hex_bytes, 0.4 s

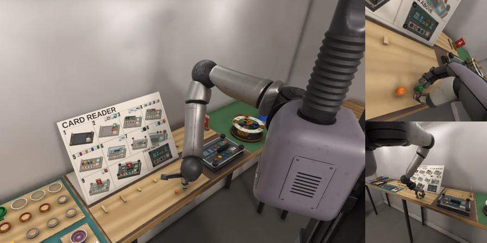R 52 704 692, -1 100 0, 5 0 100, 17, tips 13 25 105, 20 55 105, 5 54 105, -8 34 55. Base. Camera 724, 3 52 85, 100 -6 0

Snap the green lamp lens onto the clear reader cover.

800800800800800800F0F7F98648028007A88018007AE801800800800800800800
